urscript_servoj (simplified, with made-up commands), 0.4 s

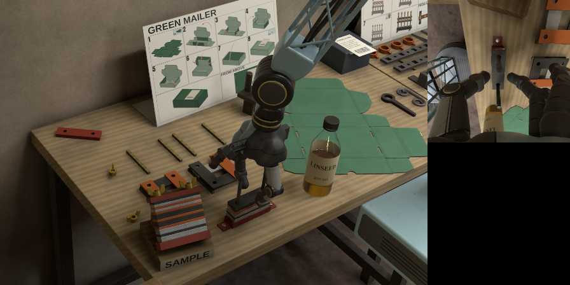R joints -36 20 4 135 -5 23 46, 414 287 79, 4 2 -100, 100 -3 4, 36, tips 0 -31 175, 30 107 169, 0 28 178, -30 109 169. Torso joints 511. Base. Camera -396 1070 1030, 62 -51 -60, -58 -81 8
servoj([-0.6262, 0.3499, 0.0686, 2.3582, -0.0901, 0.3963, 0.7980])
rq_move(195)
set_thumb([0.000, -0.031, 0.175])
set_index([0.030, 0.107, 0.169])
set_middle([0.000, 0.028, 0.178])
set_ring([-0.030, 0.109, 0.169])
set_torso([0.511])
set_base([0.000, 0.000, 0.0000])

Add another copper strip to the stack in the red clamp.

servoj([-0.7027, 0.2495, -0.0389, 2.3031, -0.0269, 0.5644, 1.1449])
rq_move(196)
set_thumb([0.000, -0.031, 0.176])
set_index([0.030, 0.123, 0.158])
set_ring([-0.030, 0.124, 0.157])
set_base([0.000, 0.000, -0.0003])
